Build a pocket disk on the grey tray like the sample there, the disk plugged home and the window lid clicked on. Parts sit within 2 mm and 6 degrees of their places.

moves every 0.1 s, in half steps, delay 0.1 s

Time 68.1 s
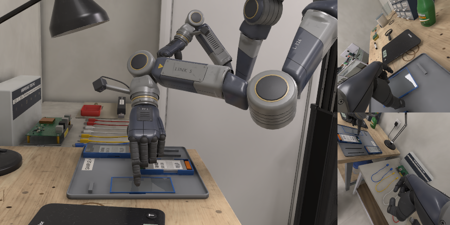C513 R502536565500600500417500444008t518530606i518563608m507543574r490540566l479539560e568544572 L487571421501600499488501599057t515502624i515404626m507456575r490459566l479461560e553527413

L503516500
L503512500
L503508500
L503504500
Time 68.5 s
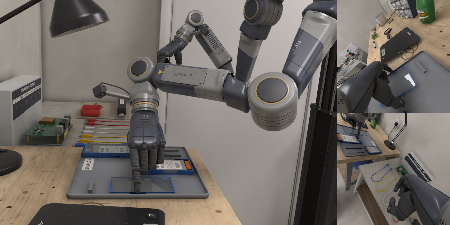C513 R502536565500600500417500444008t518530606i518563608m507543574r490540566l479539560e568544572 L487575421501600499488501599057t515502624i515404626m507456575r490459566l479461560e553528414

L500502500
L499500504
L493500510
L492500514
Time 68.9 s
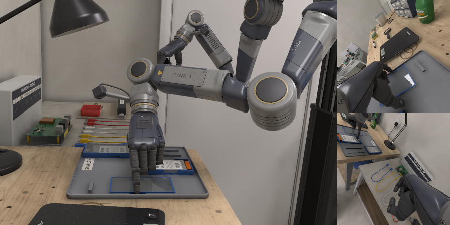C513 R502536565500600500417500444008t518530606i518563608m507543574r490540566l479539560e568544572 L486575422501600499488501599057t515502624i515404625m507456575r490459566l479461560e553528414

L492500514
L493498513
L496496507i501502500
L501492501
